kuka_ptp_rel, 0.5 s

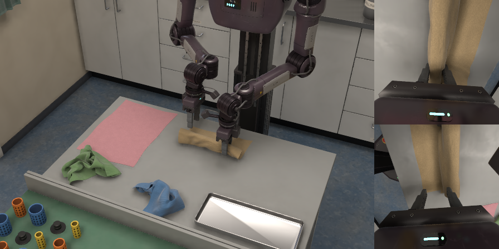R joints -9 14 -43 110 65 -89 -109, 334 -106 905, 10 0 -99, 99 -1 10, 50. L joints -4 2 -30 92 5 -88 -65, 382 52 855, 0 0 -100, -100 1 0, 31. Torso joints 900. Base. Camera 1699 501 2069, -71 -33 -62, -41 91 -1

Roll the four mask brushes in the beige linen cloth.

R: PTP_REL {A1 -11.53, A2 -11.99, A3 12.68, A4 -3.23, A5 -6.36, A6 13.47, A7 -9.45}
R: GRIP(44.4)
L: PTP_REL {A1 0.15, A2 -0.09, A3 0.00, A4 -0.28, A5 -0.01, A6 0.06, A7 0.00}
L: GRIP(28.5)
